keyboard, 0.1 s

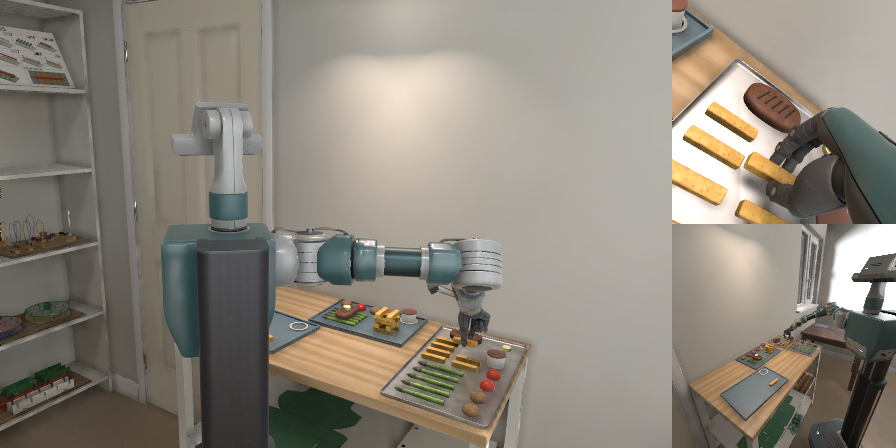R 395 634 1342, -2 100 3, 51 -1 86, 12, tips 15 33 125, 24 60 126, 7 60 125, -10 41 58, -22 41 53. Base. Camera 691, 1 22 98, 100 -3 0

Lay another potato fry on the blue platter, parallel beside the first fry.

> a28 r2 w5 x12
